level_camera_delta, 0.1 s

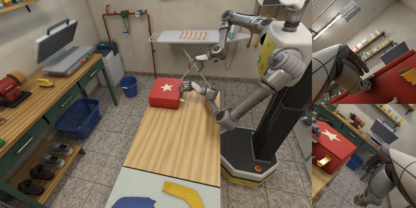R 255 784 1256, -33 94 6, -93 -34 16, 69, tips 12 8 134, 25 94 135, 7 93 135, -11 94 131. L 123 822 1061, -88 40 24, 39 92 -10, 21, tips 15 -32 134, 25 -68 135, 7 -69 135, -12 -69 132. Base. Camera 934, -7 67 74, 99 10 0

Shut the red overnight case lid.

R500500501500500500500t499499500i500500501m500500500r500501501 L500496501500500500498t500499500i500501500r500500500 B500500500
